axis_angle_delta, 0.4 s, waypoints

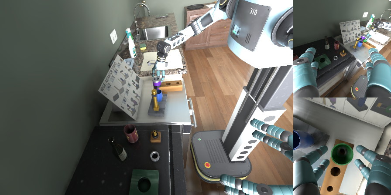R 483 -233 111, 27 8 -96, 27 -96 0, 61, tips 18 -39 130, 19 38 131, -19 38 131, -19 -38 131. L 323 466 400, 64 -68 -36, -69 -71 11, 112, tips 19 66 131, 19 -66 131, -19 -66 131, -19 66 131. Base. Camera 470 578 677, 11 -73 -67, -99 -1 -15

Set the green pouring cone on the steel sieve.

right position: 0.0 -0.1 -2.4; rotation: -0.33 0.93 -0.15 0.2; gripper: 5.0; thumb: 0.0 0.6 0.0; index: 0.0 -0.5 0.0; middle: 0.0 -0.5 0.0; ring: 0.0 0.5 0.0
left position: 0.0 0.0 0.0; rotation: 0.78 -0.62 -0.07 0.1
base: 0.0 0.0 0.0
